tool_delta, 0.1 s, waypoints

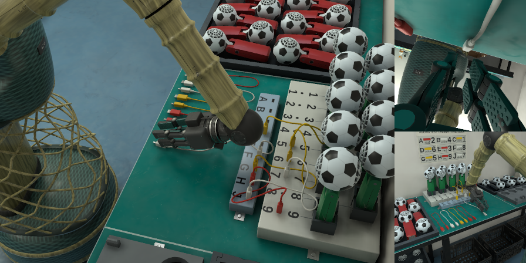R -124 837 788, -85 41 33, -36 0 -93, 20. Camera 889, -4 73 69, 100 5 0

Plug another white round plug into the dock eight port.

R522502509499500500499
